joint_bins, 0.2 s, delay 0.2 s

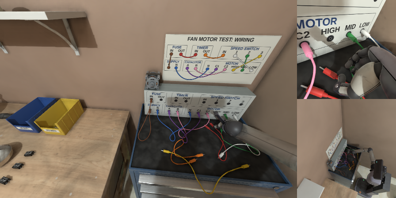R joints 112 63 45 90 50 41 -55, 611 -358 989, 45 30 -84, 50 -87 -4, 9, tips 15 24 90, 15 55 91, 5 36 62, -8 34 56. Torso joints 844. Base. Head 6 38. Camera 137 6 1530, 78 8 -61, 10 -100 0

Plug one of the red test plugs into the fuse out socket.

122 123 128 122 127 124 132 28 128 128 128 128 128 128 128 128 128 128 128 128 128 128 128 128 128 128
